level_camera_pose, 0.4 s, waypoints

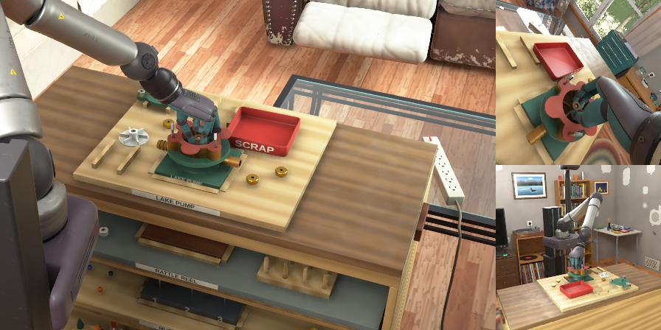R -71 1016 1460, 3 100 0, 99 -3 17, 11, tips 14 33 124, 23 62 125, 5 56 124, -10 42 57, -22 42 51. Camera 1107, 2 60 80, 100 -3 0
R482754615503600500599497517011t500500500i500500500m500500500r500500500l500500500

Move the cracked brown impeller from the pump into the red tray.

R482749615503600501599497516000t505529487i498484494m500491496r500501499
